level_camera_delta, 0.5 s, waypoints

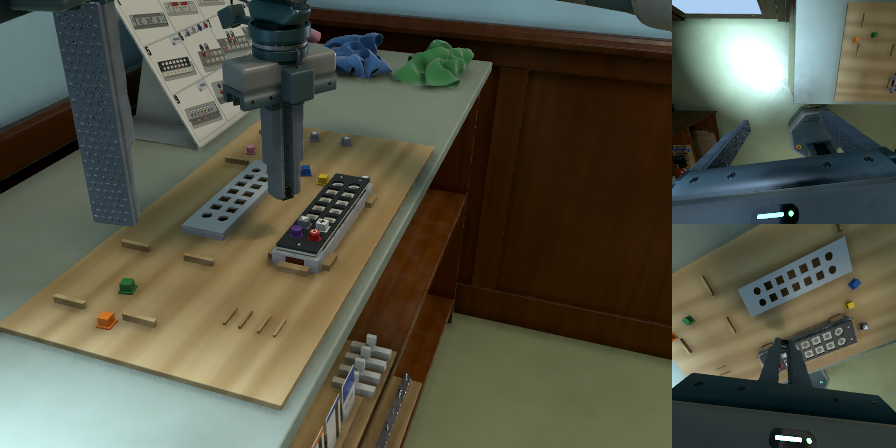R -61 379 756, 0 100 1, 79 0 62, 12. L -134 176 259, 0 100 0, 19 0 98, 128. Base. Camera 459, 1 50 87, 100 -1 0

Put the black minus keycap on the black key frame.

R551502493500604499495 L500500500 B500500500
